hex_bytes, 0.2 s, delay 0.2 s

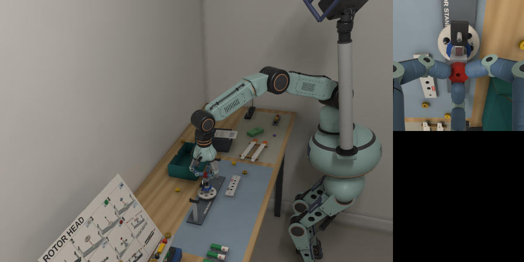R -12 916 1280, 0 100 0, -64 0 77, 20, tips 0 -18 131, 16 8 132, -15 9 132. Base. Camera 1040, -3 48 88, 100 6 0

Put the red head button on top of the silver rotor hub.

800800800800801D69F68800800800800800800800800800800800800
